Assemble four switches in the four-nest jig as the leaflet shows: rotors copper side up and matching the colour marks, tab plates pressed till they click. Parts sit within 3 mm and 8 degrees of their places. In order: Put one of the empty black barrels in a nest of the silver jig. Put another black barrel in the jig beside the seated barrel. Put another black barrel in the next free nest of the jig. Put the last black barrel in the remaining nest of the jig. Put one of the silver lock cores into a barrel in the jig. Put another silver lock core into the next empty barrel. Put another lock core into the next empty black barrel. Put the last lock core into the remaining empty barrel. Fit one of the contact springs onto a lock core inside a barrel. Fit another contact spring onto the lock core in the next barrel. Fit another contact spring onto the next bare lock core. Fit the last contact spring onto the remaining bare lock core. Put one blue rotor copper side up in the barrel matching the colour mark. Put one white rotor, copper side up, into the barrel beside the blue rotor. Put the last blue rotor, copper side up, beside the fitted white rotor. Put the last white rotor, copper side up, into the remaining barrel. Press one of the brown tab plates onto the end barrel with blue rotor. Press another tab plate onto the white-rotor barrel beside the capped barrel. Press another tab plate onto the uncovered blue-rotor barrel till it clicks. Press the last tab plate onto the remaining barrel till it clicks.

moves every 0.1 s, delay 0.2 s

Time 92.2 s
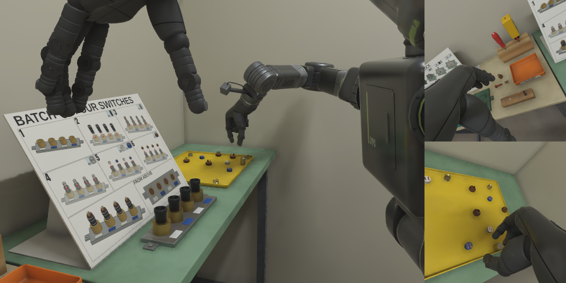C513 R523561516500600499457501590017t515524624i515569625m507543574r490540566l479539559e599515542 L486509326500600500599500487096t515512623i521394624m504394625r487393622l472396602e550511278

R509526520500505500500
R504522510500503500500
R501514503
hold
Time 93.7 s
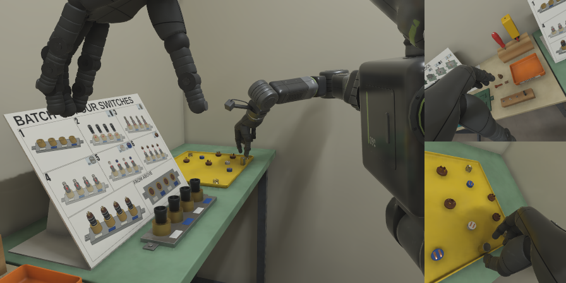C513 R529573528500600500465500594017t515524624i515569625m507543574r490540566l479539559e607519542 L486509326500600500599500487096t515512623i521394624m504394625r487393622l472396602e550511278

R500512500
R500507500
hold
R500500500
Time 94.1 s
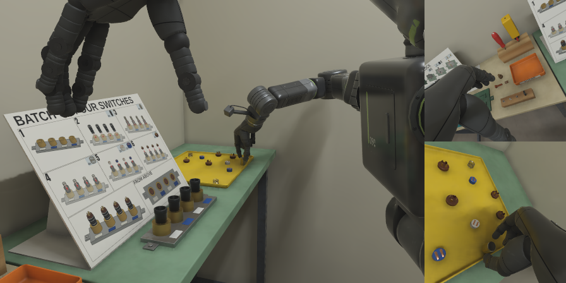C513 R528579528500600500465500594017t515524624i515569625m507543574r490540566l479539559e606519542 L486509326500600500599500487096t515512623i521394624m504394625r487393622l472396602e550511278

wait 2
Rt500505500i500495500
Rt500511500i501490500
Rt500511500i501489500
Rt500504499i500496499r500500499
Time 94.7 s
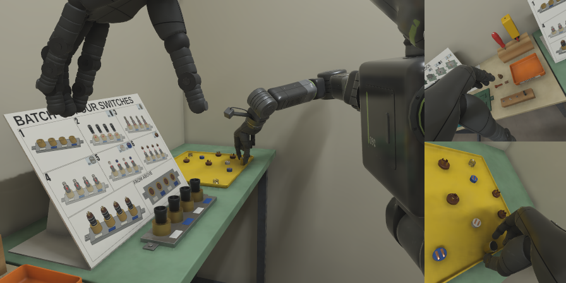C513 R528579528500600500465500594013t515527624i515567625m507543574r490540566l479539559e606519542 L486509326500600500599500487096t515512623i521394624m504394625r487393622l472396602e550511278

Rt501507497i501492497m500500498r500500497l500500498
Rt501513495i502488495m500500497l501500497
R500496500m500500497r500500497
R500490500m500500497r500500497l501501497
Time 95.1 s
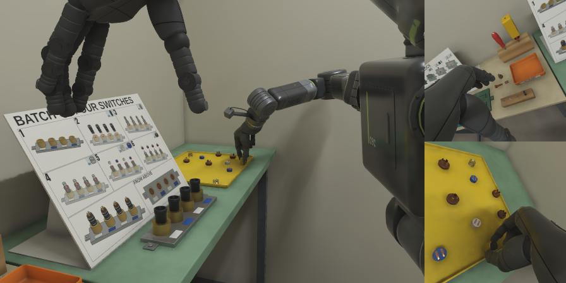C513 R528579528500600500465500594005t515532624i516561625m507543573r490540564l479539558e606519542 L486509326500600500599500487096t515512623i521394624m504394625r487393622l472396602e550511278

R499480497m500500497r500500497
R498470494500499500500i502488496m500500497r500500497l500500498
R494463485500497500500m500500497r500500497l500500498
R489462472500496500500
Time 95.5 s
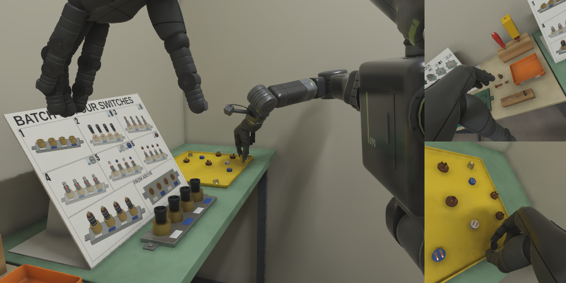C513 R528574528500600500465500594004t515533624i516561625m507543569r490540561l479540555e606519542 L486509326500600500599500487096t515512623i521394624m504394625r487393622l472396602e550511278

R483467459500496500500m500500497r500501498l500501498e460480497 Le500500499
R479476451500495500500e449475494
R478485446500495500500e443475488
R478493444500494500500m500501498r499501499l500501499e440480483
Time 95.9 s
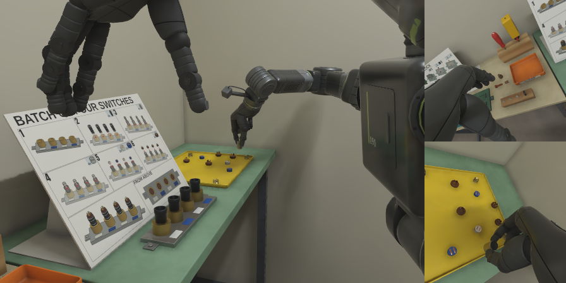C513 R523560516500600500460500592004t515533624i516561625m507543565r491541558l479541552e592512541 L486509326500600500599500487096t515512623i521394624m504394625r487393622l472396602e550510278

R477497443500494500500e440481478
R477499443500494500500e441483473
R477499444500494500500t502512496r500501499e444483469
R477499443499493500500e450479464
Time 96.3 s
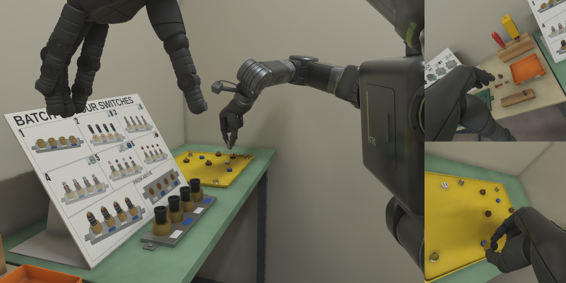C513 R513558494500600500453499588004t515533624i516561625m507544563r490541557l478542551e569504533 L486509326500600500599500487096t515512623i521394624m504394625r487393622l472396602e550511278

R477499444499493500500e454479461
R478499444499493500500e456484456
R478498444500494500500e457495457
R478498444500493500500e461501455
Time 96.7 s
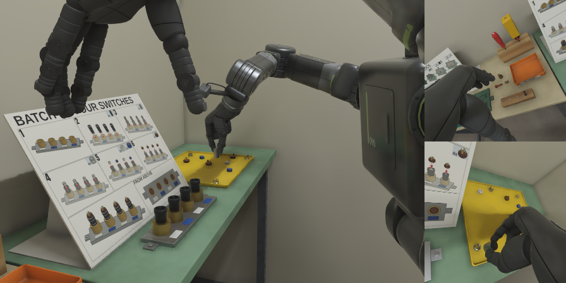C513 R504558471500600500445500584004t515533623i516561625m507544563r490542556l478542551e549497518 L486509326500600500599500487096t515512623i521394624m504394625r487393622l472396602e549511278

R478499445499494500500
R478499445499494501500
R479499445499494501500
R478499444500494501500
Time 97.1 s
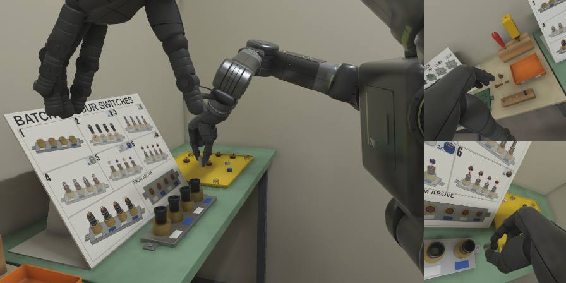C513 R494558449501600500439500579004t515533623i516561625m507544563r490542556l478542551e535498500 L486509326500600500599500487096t515512623i521394624m504394625r487393622l472396602e549511278

R478500444500494501500e480502447
R478501445499495501500e484501447 Le503499500
R480502449499495501500
R483504457
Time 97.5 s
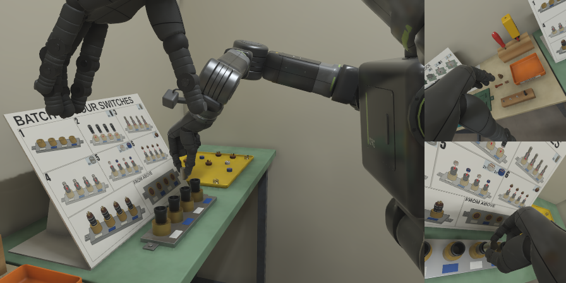C513 R485558426500600501432500574004t515533623i516561625m507544563r490542556l478542551e526499479 L486509326500600500599500487096t515512623i521394624m504394625r487393622l472396602e549511278

R487507467500497500500
R491509478
R495507488499499501500
R499504496e498508495
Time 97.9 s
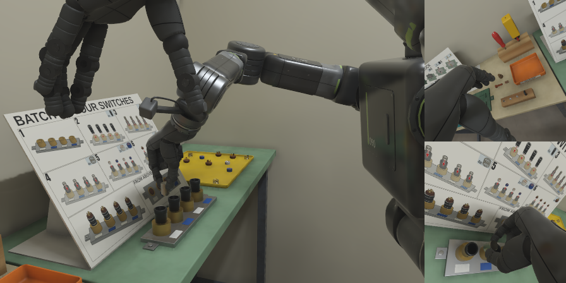C513 R478561410501600501429500571004t515533623i516561625m507544563r490542556l478542551e523502464 L486509326500600500599500487096t515512623i521394624m504394625r487393622l472396602e549511278

hold
hold
hold
hold
